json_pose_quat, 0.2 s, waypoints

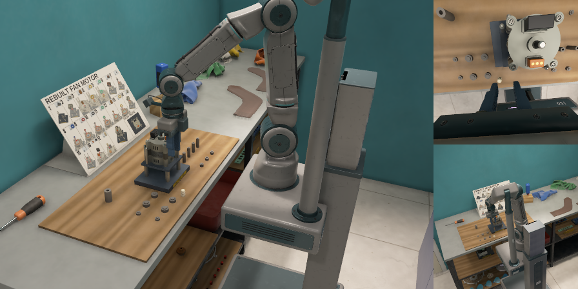R 356 146 159, -1 0 -100, -2 -100 0, 28. Base. Camera -165 1176 827, 30 -82 -49, -93 -36 2
{"arm": {"position": [0.356, 0.146, 0.159], "rotation": [0.000, 1.000, -0.012, -0.005], "gripper": 0.028}, "base": [0.000, 0.000, 0.000]}

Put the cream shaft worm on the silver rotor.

{"arm": {"position": [0.335, 0.156, 0.106], "rotation": [-0.001, 1.000, -0.014, -0.006]}}
